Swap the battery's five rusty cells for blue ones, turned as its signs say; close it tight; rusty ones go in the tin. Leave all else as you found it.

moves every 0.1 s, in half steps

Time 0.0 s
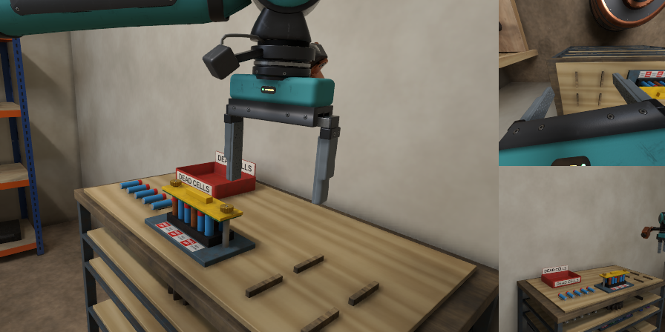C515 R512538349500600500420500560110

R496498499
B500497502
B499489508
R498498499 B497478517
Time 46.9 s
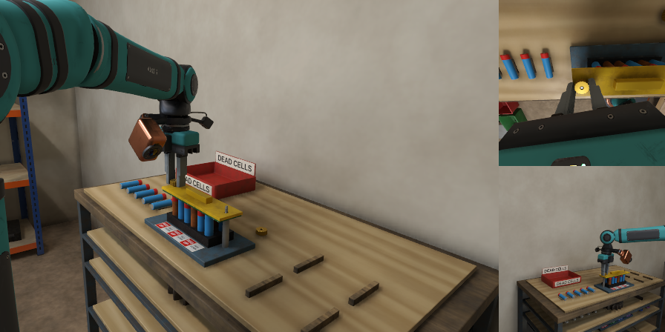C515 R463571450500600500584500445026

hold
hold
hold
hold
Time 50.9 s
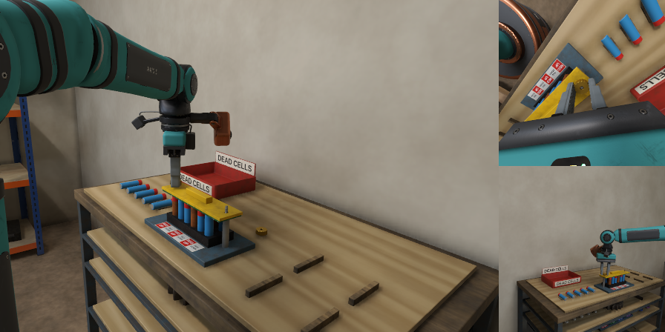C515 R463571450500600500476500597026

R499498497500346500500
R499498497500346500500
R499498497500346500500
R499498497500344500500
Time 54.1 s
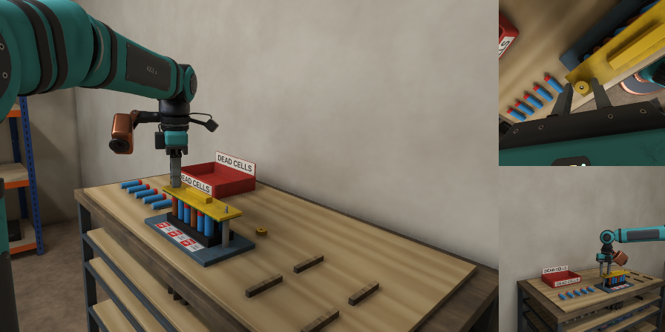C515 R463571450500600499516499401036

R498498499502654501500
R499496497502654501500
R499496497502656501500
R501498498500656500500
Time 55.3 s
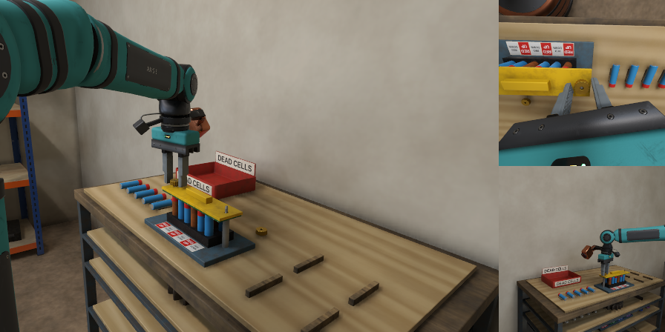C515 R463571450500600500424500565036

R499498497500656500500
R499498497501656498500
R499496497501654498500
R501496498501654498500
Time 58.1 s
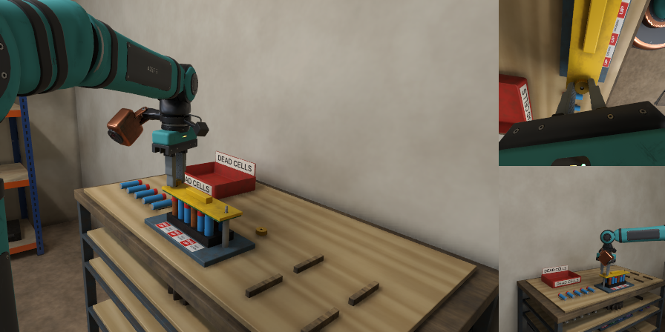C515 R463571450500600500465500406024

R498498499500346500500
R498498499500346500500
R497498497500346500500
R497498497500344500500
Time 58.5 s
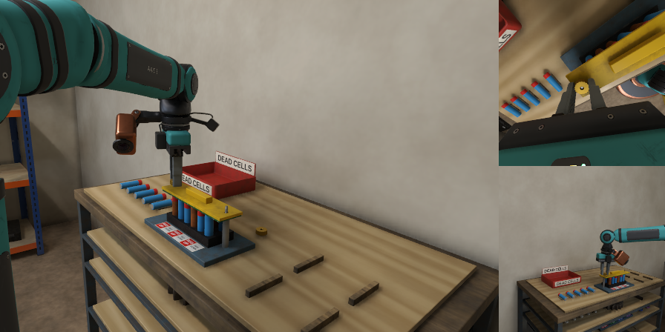C515 R463571450500600500544500410024

R497498497500344500500
R497498497500358500500
R497498497500400500500
R499498497500444500500
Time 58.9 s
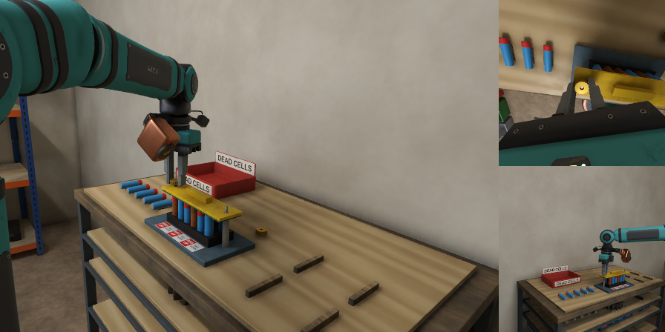C515 R463571450500600500591500458024

hold
hold
hold
hold
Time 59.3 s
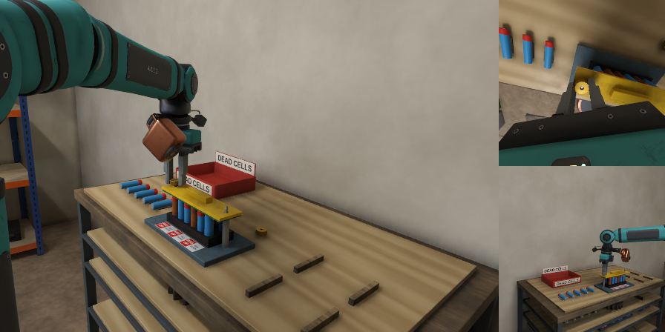C515 R463571450500600500593500464024

R499498497500546500511
R499498497500590500500
R499498497500630500500
R499498497500646500500
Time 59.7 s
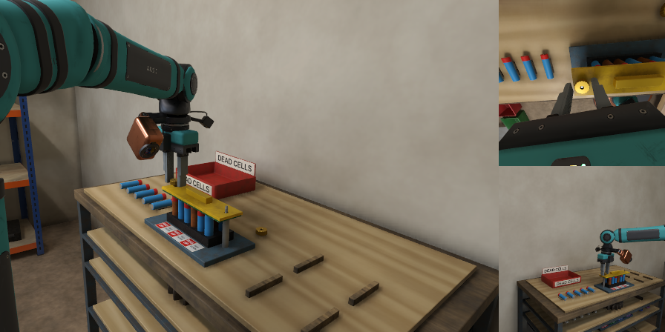C515 R463571450500600500569500428035

R499498497500652500500
R499498497500654500500
R501498498500654500500
R501498498502654501500
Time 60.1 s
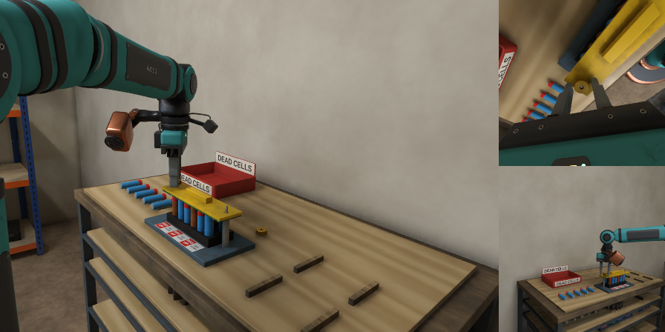C515 R463571450500600499496499400035

R501498498502654501500
R501496498502654501500
R499496497500654500500
R499496497500654500500
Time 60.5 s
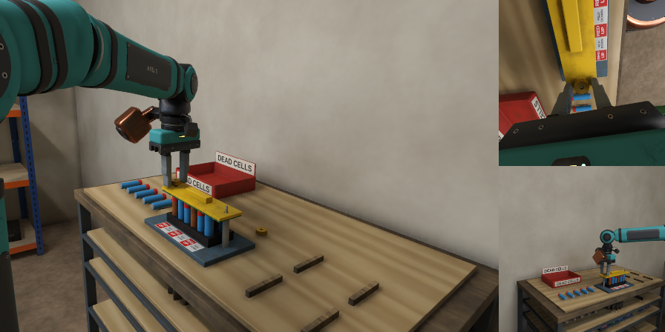C515 R463571450500600500425500434035

R499498497500656500500
R501498498501656498500
R501498498501656498500
R501498498501654498500
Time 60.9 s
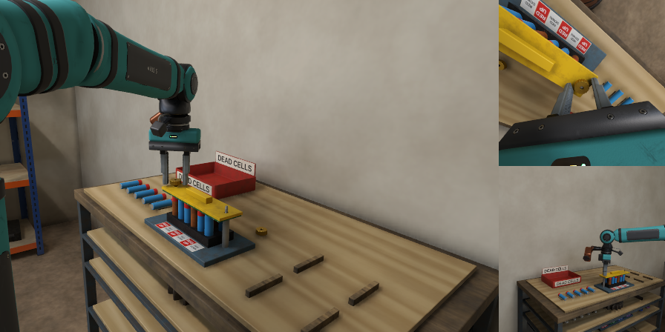C515 R463571450500600499401500510035

R498498499501654498500
R499498497501654498500
R499498497501654498500
R501498498500654500500
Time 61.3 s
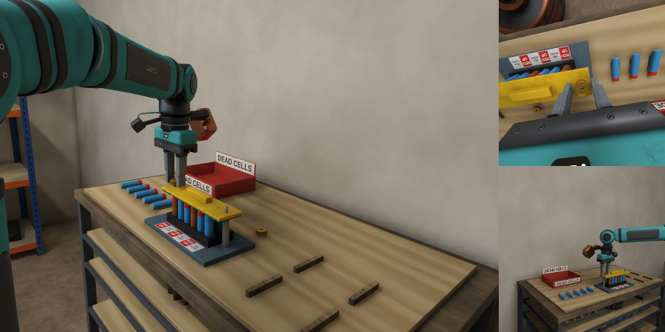C515 R463571450500600500439500579035

R501498498502654501500
R500498500500654500500
R499498497501654498500
R499498497500654500500
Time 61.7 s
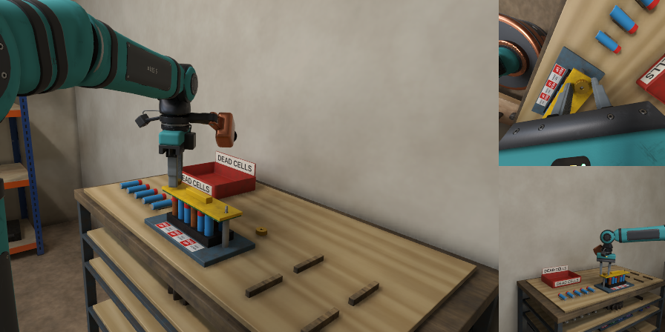C515 R463571450500600500516500599035

R499498497500654500500
R501496498500654500485
R500498500498598499500
R499498497498510499500
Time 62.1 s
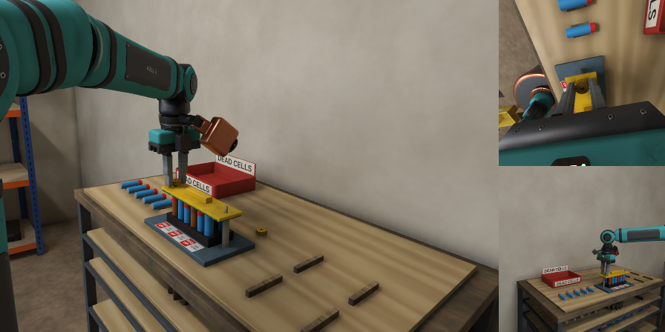C515 R463571450500600500576500566026

R499498497498428499500
R499498497500378500492
R499498497500356500500
R499498497500348500500
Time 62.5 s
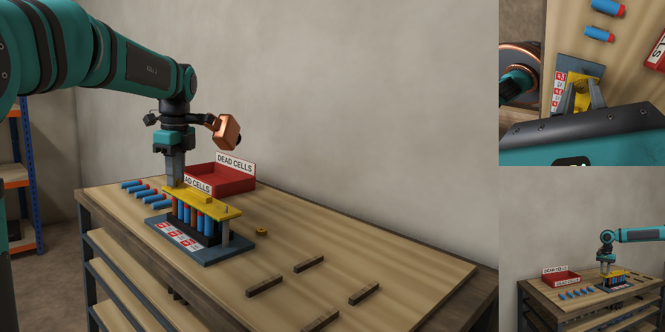C515 R463571450500600500527500596026

R499498497500346500500
R499498497500346500500
R499498497500346500500
R499498497500346500500
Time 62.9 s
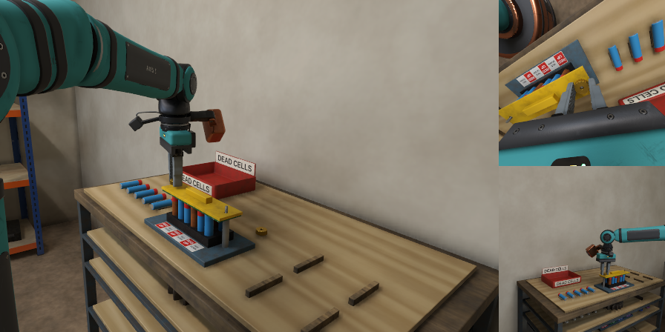C515 R463571450501600500448500586026

R499498497499346502500
R499498497499346502500
R499498497500346500500
R499498497500346500500
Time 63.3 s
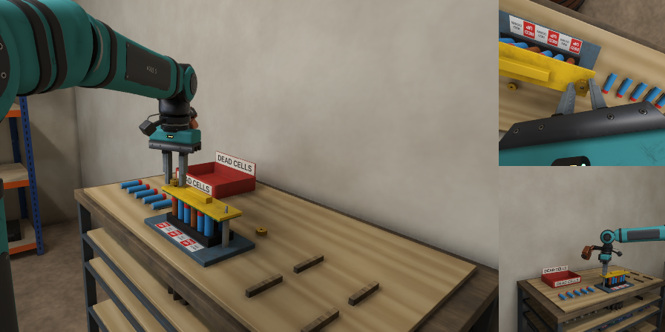C515 R463571450500600500402500521026

R499498497500344500500
R499498497498344499500
R499498497498344499500
R499498497498346499500
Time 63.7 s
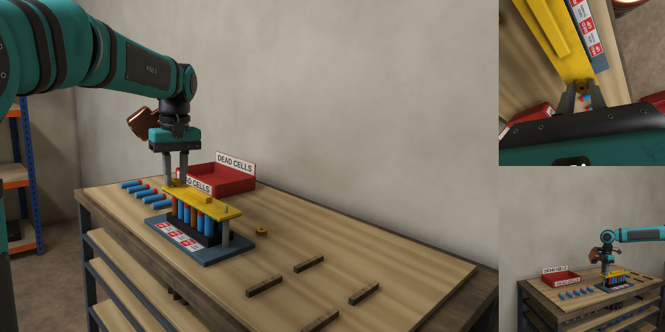C515 R463571450500600500418500443026

R499498497500346500500
R499498497500346500500
R499498497500346500500
R499498497498346499500
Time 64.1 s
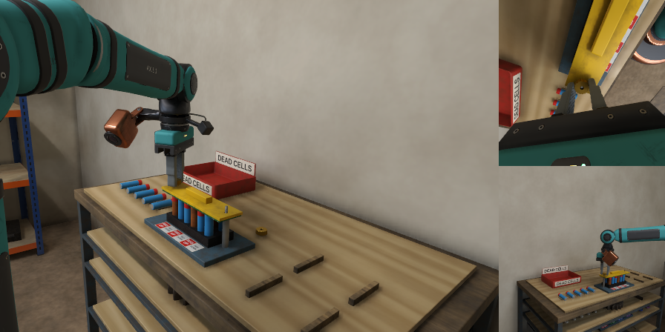C515 R463571450500600500484500401026

R499498497498346499500
R499498497500346500500
R499498497500344500500
R499498497500344500500
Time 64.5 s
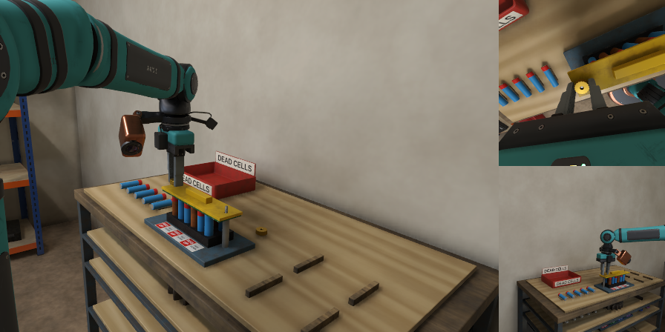C515 R463571450500600500561500421026

R499498497500358500500
R499498497500400500500
hold
R499498497500476500500
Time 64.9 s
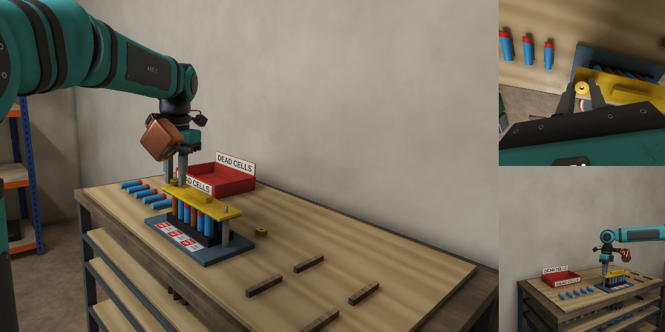C515 R463571450500600500593500462026

hold
hold
hold
hold
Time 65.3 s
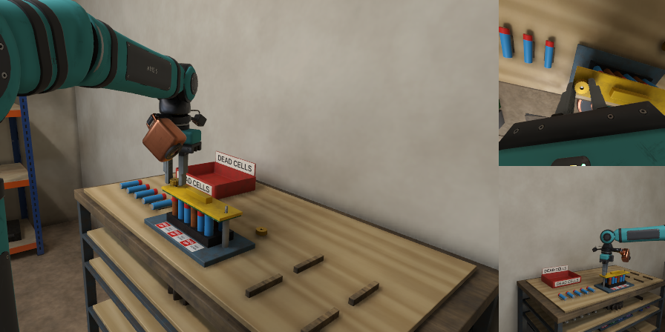C515 R463571450500600500594500465026

R499498497500546500510
R499498497500592500500
R499498497500630500500
R500498500500646500500
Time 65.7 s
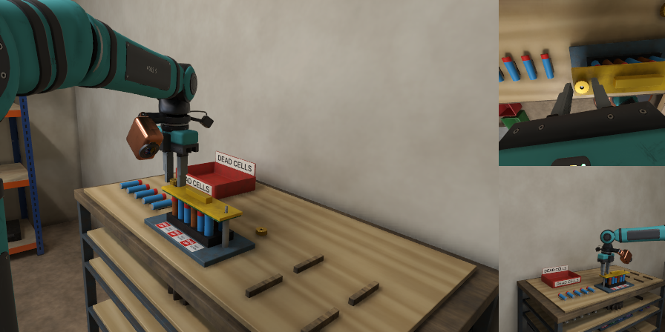C515 R463571450500600500570500428036

R500498500500652500500
R501496498500654500500
R501496498500656500500
R501498498500656500500
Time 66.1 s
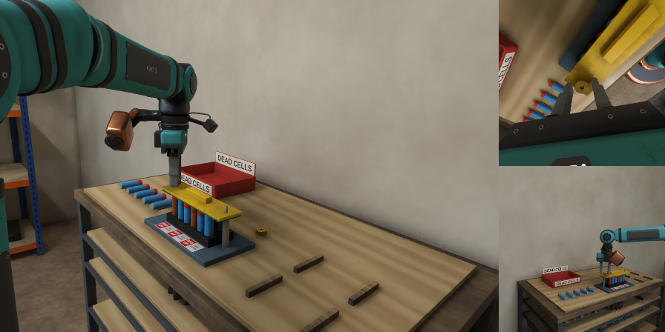C515 R463571450500600500496500400036

R501498498502654501500
R499498497502654501500
R499498497502654501500
R499498497502654501500
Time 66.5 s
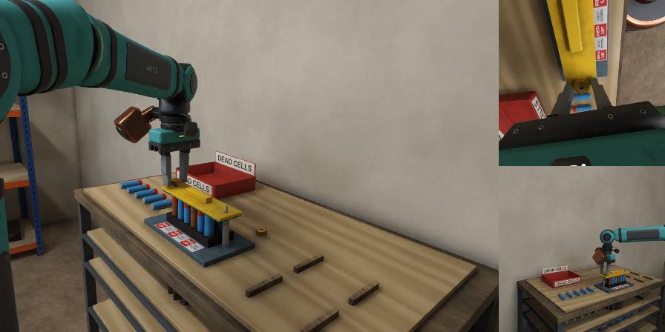C515 R463571450500600500424500434036

R501498498500654500500
R501498498500654500500
R501498498500654500500
R499498497501654498500
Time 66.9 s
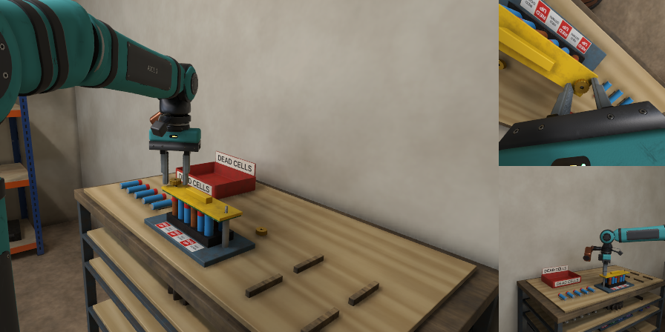C515 R463571450500600500400500510036

R499498497501654498500
R499498497501654498500
R499498497501656498500
R501498498500656500500
